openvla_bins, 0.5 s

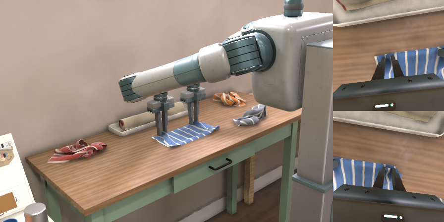R 137 52 1994, 4 94 34, 77 -25 58, 24. L -20 101 1875, 4 94 35, 77 -25 58, 23. Base. Camera 1622, -4 -94 -34

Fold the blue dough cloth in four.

128 128 127 128 128 128 35 128 128 128 128 128 128 33 128 128 128
